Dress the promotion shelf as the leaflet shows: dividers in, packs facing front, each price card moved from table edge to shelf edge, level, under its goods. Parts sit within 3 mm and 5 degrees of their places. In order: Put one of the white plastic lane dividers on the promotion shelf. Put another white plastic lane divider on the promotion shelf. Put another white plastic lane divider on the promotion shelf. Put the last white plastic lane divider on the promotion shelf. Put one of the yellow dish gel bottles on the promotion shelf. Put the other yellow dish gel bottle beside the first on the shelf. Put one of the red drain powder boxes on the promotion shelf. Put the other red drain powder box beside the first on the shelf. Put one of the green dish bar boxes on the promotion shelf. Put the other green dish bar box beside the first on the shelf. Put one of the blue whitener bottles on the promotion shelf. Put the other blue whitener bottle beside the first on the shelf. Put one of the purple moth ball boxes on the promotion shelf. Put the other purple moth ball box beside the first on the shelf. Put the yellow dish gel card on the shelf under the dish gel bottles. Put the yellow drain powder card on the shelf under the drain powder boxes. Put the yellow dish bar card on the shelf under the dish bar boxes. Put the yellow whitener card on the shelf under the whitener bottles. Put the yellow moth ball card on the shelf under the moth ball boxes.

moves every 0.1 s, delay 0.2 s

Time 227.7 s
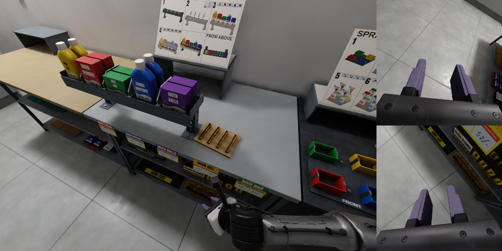C546 R518645294463578550580499560028e616604260 L308638242412546514509487599044e350553184 E506546

R493510509511493515500
R494510509511493515500
R494510509511493515500
R495510509511493515500
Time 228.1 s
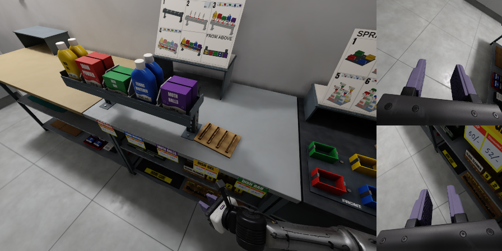C546 R515649298443560556573505569028e620612251 L308638242412546514509487599044e350553184 E506546

R495510509512493515500
R495509509512494514500
R495509509511494514500
R496508510511494515500
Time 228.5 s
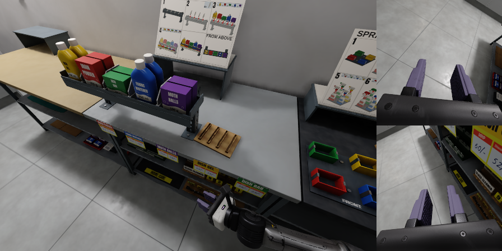C546 R512653302426535557563508577028e620623242 L308638242412546514509487599044e350553184 E506546

R497508510512494515500
R498508510512495514500
R499508510512495514500
R499507511512495515500
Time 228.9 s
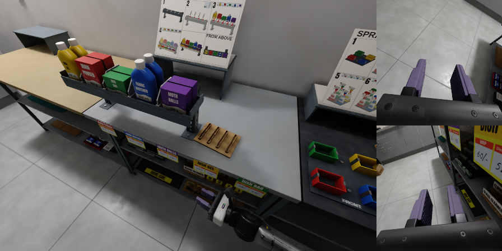C546 R510656306416509554554507584028e613638232 L308638242412546514509487599044e350553184 E506546

R500506513511495515500
R502507518511495515500
R505507524511495514500
R509505529507497509500
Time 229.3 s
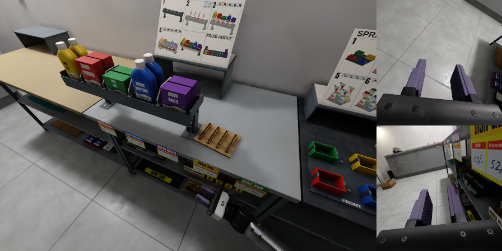C546 R510659311413482547547503588028e600650227 L308638242412546514509487599044e350553185 E506546

R512502532
R512501528
R510500521500500500500
R505500511
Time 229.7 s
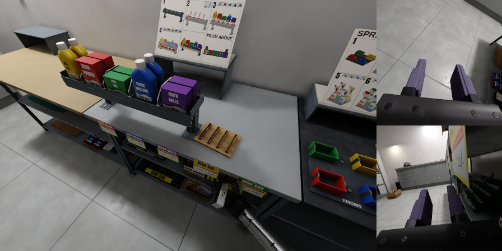C546 R514662323415466540542500591028e590651236 L308638242412546514509487599044e350553184 E506546

hold
hold
hold
R501494500
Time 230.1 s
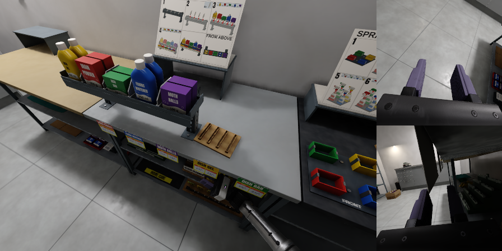C546 R516662328415466540542500591028e588649240 L308638242412546514509487599044e350553184 E506546

R501488500
R500485500
R500485500
R500486500
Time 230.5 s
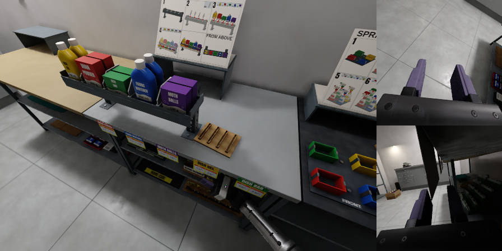C546 R516659328415466540543500591028e589649240 L308638242412546514509487599044e350553184 E506546

R501489500
R500494500
hold
hold
